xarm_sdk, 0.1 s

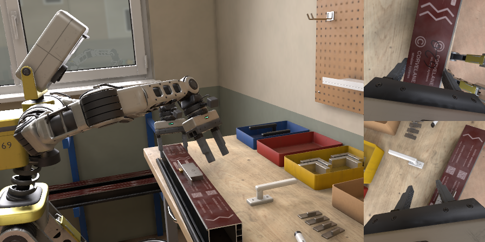R 537 -360 130, 28 -40 -87, -82 -57 0, 58. L 478 -49 44, -1 -33 -94, -100 4 0, 78. Camera 216 -1276 476, 23 94 -24, 96 -25 -7
right.set_servo_cartesian([536.7, -359.5, 129.7, 179.9, -29.0, -55.1])
right.set_gripper_position(445)
left.set_servo_cartesian([478.4, -49.4, 44.3, -180.0, -19.5, -92.1])
left.set_gripper_position(602)

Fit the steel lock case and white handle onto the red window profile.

right.set_servo_cartesian([553.3, -376.1, 129.8, 180.0, -28.0, -45.1])
left.set_servo_cartesian([478.2, -49.7, 44.5, -180.2, -19.5, -92.1])
left.set_gripper_position(523)
